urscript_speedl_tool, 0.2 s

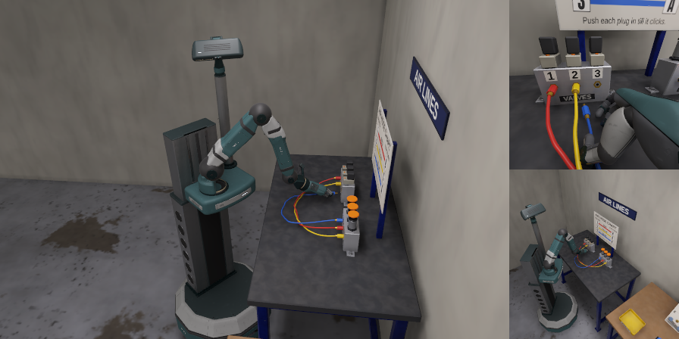R 295 1179 1628, 38 76 54, 82 0 -58, 23, tips 17 21 107, 17 73 108, 6 44 74. Base. Camera 1190, -3 53 85, 100 5 0

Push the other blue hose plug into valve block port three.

speedl(in_tool([-0.006, -0.007, 0.051, 0.02, 0.02, -0.03]), a=5)
rq_move(195)
set_thumb([0.000, 0.000, 0.000])
set_index([0.000, 0.000, 0.000])
set_middle([0.000, 0.000, 0.000])
set_base([0.000, 0.000, 0.00])
